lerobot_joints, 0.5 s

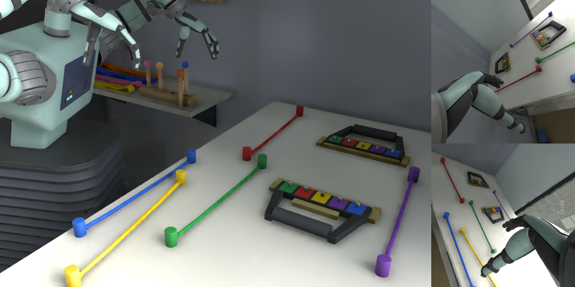R joints 128 115 -61 128 145 -113 84, 375 -315 306, 0 0 -100, 100 0 0, 81, tips 13 -10 103, 20 89 104, 5 90 105. L joints 129 57 -72 119 123 -113 128, 461 51 234, 0 0 -100, -100 0 0, 81, tips 13 10 103, 20 -89 104, 5 -90 105. Torso joints 135. Base. Camera 707 -1076 516, -15 89 -43, 99 17 0
{"right_j1.pos": 127.6, "right_j2.pos": 114.6, "right_j3.pos": -61.2, "right_j4.pos": 128.2, "right_j5.pos": 145.5, "right_j6.pos": -113.5, "right_j7.pos": 84.0, "right_grip.pos": 100, "right_thumb_x.pos": 12.6, "right_thumb_y.pos": -10.3, "right_thumb_z.pos": 103.3, "right_index_x.pos": 20.0, "right_index_y.pos": 88.9, "right_index_z.pos": 104.3, "right_middle_x.pos": 5.3, "right_middle_y.pos": 89.6, "right_middle_z.pos": 105.3, "left_j1.pos": 129.0, "left_j2.pos": 57.2, "left_j3.pos": -72.2, "left_j4.pos": 119.2, "left_j5.pos": 123.0, "left_j6.pos": -113.1, "left_j7.pos": 128.0, "left_grip.pos": 100, "left_thumb_x.pos": 12.7, "left_thumb_y.pos": 10.4, "left_thumb_z.pos": 103.3, "left_index_x.pos": 19.9, "left_index_y.pos": -88.9, "left_index_z.pos": 104.3, "left_middle_x.pos": 5.3, "left_middle_y.pos": -89.5, "left_middle_z.pos": 105.2, "t1.pos": 134.8, "forward.pos": 0.0, "left.pos": 0.0, "turn_left.pos": 0.0}

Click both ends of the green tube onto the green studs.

{"right_j1.pos": 127.9, "right_j2.pos": 114.8, "right_j3.pos": -60.8, "right_j4.pos": 128.5, "right_j5.pos": 146.1, "right_j6.pos": -114.0, "right_j7.pos": 84.5, "right_grip.pos": 100, "right_thumb_x.pos": 12.6, "right_thumb_y.pos": -10.3, "right_thumb_z.pos": 103.3, "right_index_x.pos": 19.9, "right_index_y.pos": 88.8, "right_index_z.pos": 104.3, "right_middle_x.pos": 5.3, "right_middle_y.pos": 89.6, "right_middle_z.pos": 105.3, "left_j1.pos": 129.4, "left_j2.pos": 57.5, "left_j3.pos": -72.2, "left_j4.pos": 119.8, "left_j5.pos": 123.4, "left_j6.pos": -113.2, "left_j7.pos": 128.5, "left_grip.pos": 100, "left_thumb_x.pos": 12.7, "left_thumb_y.pos": 10.3, "left_thumb_z.pos": 103.3, "left_index_x.pos": 19.9, "left_index_y.pos": -88.9, "left_index_z.pos": 104.3, "left_middle_x.pos": 5.3, "left_middle_y.pos": -89.5, "left_middle_z.pos": 105.2, "t1.pos": 134.7, "forward.pos": 87.7, "left.pos": -53.8, "turn_left.pos": -10.8}
